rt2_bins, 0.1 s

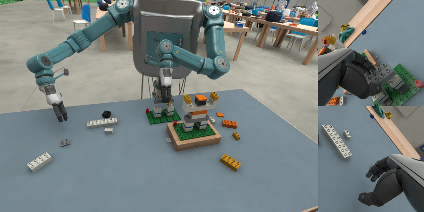R 582 -392 59, 0 0 -100, 77 64 0, 41, tips 15 19 124, 24 75 125, 6 74 125. L 440 36 112, 0 0 -100, -94 -33 0, 26, tips 15 -26 124, 24 -66 125, 6 -67 125. Base. Camera 1096 63 524, -82 -6 -57, -11 99 6

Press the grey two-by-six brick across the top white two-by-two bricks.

0 128 128 128 128 128 128 146 128 128 128 128 128 128 128 128 128 128 129 124 129 128 129 226 128 128 128 128 128 128 128 128 128 128 128 128
